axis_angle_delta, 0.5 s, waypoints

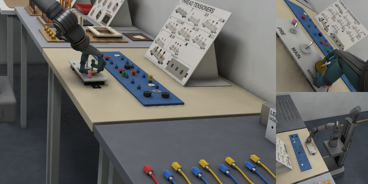R 429 -70 29, 3 0 -100, 98 20 3, 21, tips 14 16 91, 14 61 92, 6 38 53. Base. Camera 35 -1536 470, 34 89 -31, 94 -33 8

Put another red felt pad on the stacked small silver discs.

position: 0.3 0.8 4.0; gripper: 2.2; thumb: 0.0 -0.1 -0.1; index: 0.0 0.2 0.0; middle: 0.0 -0.1 0.5
base: 0.0 0.0 0.0
